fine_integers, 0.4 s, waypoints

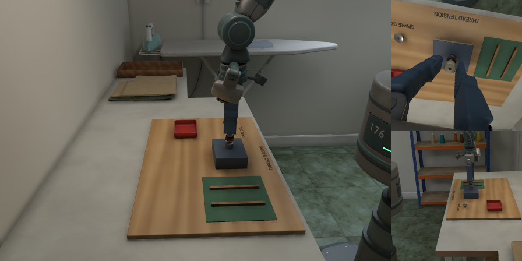R 578 -104 112, 1 0 -100, 40 92 0, 31. Camera 874 569 472, -26 -86 -45, -96 29 -1
57823,-10396,11224,6387,30671,15,3147

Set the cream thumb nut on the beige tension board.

58584,-11373,11228,19500,24578,14,3147
